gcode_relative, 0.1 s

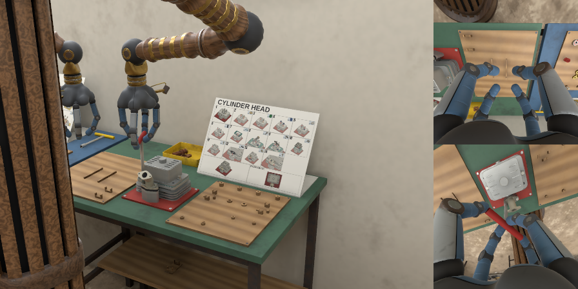R 396 253 221, 0 -1 -100, -72 -70 0, 103, tips 0 -61 178, 15 0 178, 0 61 178, -13 0 178. L 309 525 189, 0 0 -100, -91 42 0, 46, tips 0 33 179, 33 0 179, 0 -33 179, -33 0 179. Base. Camera -441 -1088 807, 61 70 -36, 75 -66 0

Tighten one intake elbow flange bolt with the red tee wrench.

T1 G91 G1 X0.1 Y0.4 Z-1.2 A0.1 B0.1 C1.1 S88.2
T2 G91 G1 X0.0 Y0.0 Z0.0 A0.0 B0.0 C0.0 S46.3
